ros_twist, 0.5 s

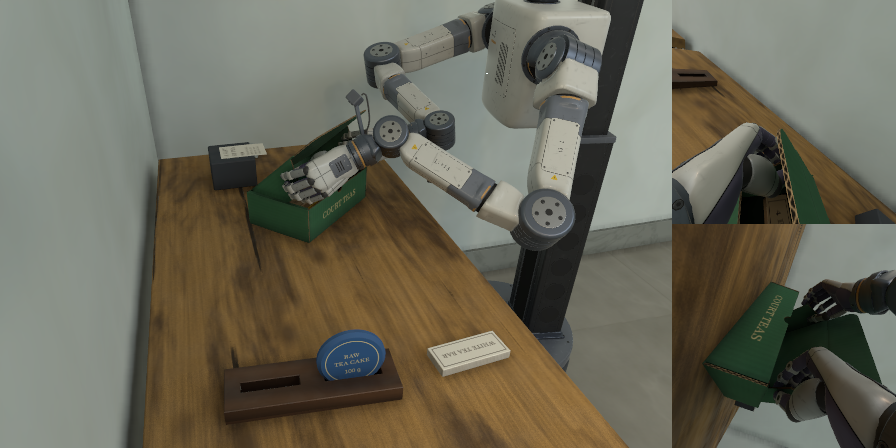R 505 116 105, 72 -61 -33, 66 74 9, 0, tips 17 42 122, 23 53 124, 4 56 124, -12 58 120, -27 58 109. L 639 294 137, 74 -50 -46, -52 -85 9, 0, tips 16 -41 123, 23 -54 124, 4 -57 125, -13 -60 121, -28 -60 109. Base. Camera 606 1280 607, -5 -86 -51, -100 6 0

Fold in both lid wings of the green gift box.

right_twist: {linear: {x: 0.000, y: 0.000, z: 0.000}, angular: {x: -0.01, y: 0.00, z: 0.00}}
right_gripper: {position: 0.000}
right_thumb: {thumb_x: 0.000, thumb_y: 0.000, thumb_z: 0.000}
right_index: {index_x: 0.000, index_y: 0.000, index_z: 0.000}
right_middle: {middle_x: 0.000, middle_y: 0.000, middle_z: 0.000}
right_ring: {ring_x: 0.000, ring_y: 0.000, ring_z: 0.000}
right_little: {little_x: 0.000, little_y: 0.000, little_z: 0.000}
left_twist: {linear: {x: 0.000, y: 0.000, z: 0.000}, angular: {x: 0.01, y: 0.00, z: 0.00}}
left_gripper: {position: 0.010}
left_thumb: {thumb_x: -0.002, thumb_y: 0.023, thumb_z: 0.006}
left_index: {index_x: 0.001, index_y: -0.019, index_z: 0.004}
left_middle: {middle_x: -0.001, middle_y: -0.011, middle_z: 0.001}
left_ring: {ring_x: 0.000, ring_y: -0.003, ring_z: 0.002}
left_little: {little_x: -0.001, little_y: -0.007, little_z: 0.000}
cmd_vel: {linear: {x: 0.000, y: 0.000}, angular: {z: 0.000}}
